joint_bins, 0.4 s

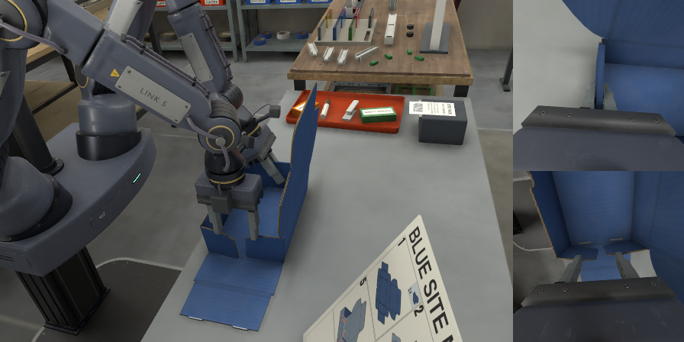R joints -26 47 -14 94 -12 46 -64, 488 -78 86, 0 0 -100, 100 -1 0, 64. L joints -24 48 -28 119 1 -15 4, 505 169 37, 54 -4 -84, -1 -100 4, 12. Torso joints 432. Base. Camera 750 -603 618, -30 77 -57, 95 30 -9

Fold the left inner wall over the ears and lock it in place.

128 128 128 128 128 128 128 148 130 127 129 128 126 127 128 12 128 128 128 128
